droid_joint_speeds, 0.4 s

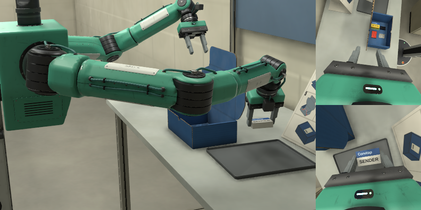R joints 81 36 -82 68 100 -74 -51, 750 -206 103, 8 40 -91, 98 -17 1, 68. L joints 76 37 -47 73 100 -97 -53, 706 223 280, 2 -61 -79, -100 -1 -2, 50. Torso joints 633. Base. Camera -36 -1608 602, 28 92 -27, 95 -30 -3

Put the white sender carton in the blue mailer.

[0.11, 0.25, -0.11, 0.65, -0.23, 0.24, 1.06, 0.47, 0.00, 0.00, 0.00, 0.00, 0.00, 0.00, 0.00, 0.54, -0.002, 0.000, 0.000, 0.000]
